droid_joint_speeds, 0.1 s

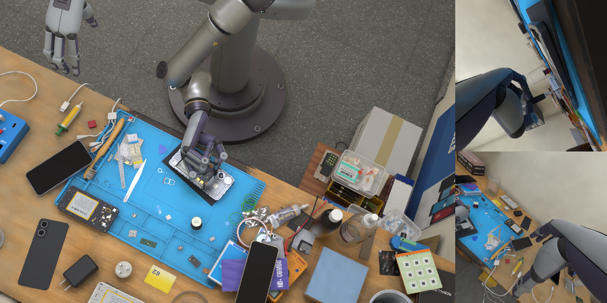R joints -13 17 104 -48 33 42, 562 -234 276, 0 0 -100, 100 0 0, 106, tips 16 -12 136, 28 115 137, 6 116 138, -18 116 134. L joints -25 73 80 48 -79 -122, 687 122 89, 49 87 -8, -87 49 -9, 0, tips 17 -40 113, 24 -60 114, 5 -32 78, -11 -28 71. Camera 1059 178 1154, -37 -4 -93, -28 96 7

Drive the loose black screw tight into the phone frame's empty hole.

[0.00, 0.00, 0.00, 0.00, 0.00, 0.01, 0.00, 0.000, 0.000, 0.000, 0.000, 0.000, 0.000, 0.000, 0.000, 0.000, 0.000, 0.000, 0.000, 0.07, -0.15, 0.51, -0.48, 0.03, 0.37, 0.99, 0.000, 0.000, 0.000, 0.000, 0.000, 0.000, 0.000, 0.000, 0.000, 0.000, 0.000, 0.000]
